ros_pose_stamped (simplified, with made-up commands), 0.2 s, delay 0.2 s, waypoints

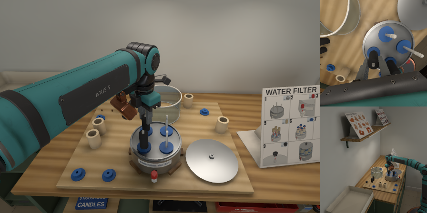R 524 -383 167, 0 0 -100, -86 -50 0, 27. Camera 65 -326 573, 77 -19 -61, -23 -97 1
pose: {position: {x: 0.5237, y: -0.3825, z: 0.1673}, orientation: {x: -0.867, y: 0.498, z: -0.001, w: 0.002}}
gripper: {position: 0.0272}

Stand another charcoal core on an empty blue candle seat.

pose: {position: {x: 0.5241, y: -0.3823, z: 0.1610}, orientation: {x: -0.867, y: 0.498, z: -0.001, w: 0.002}}
gripper: {position: 0.0412}
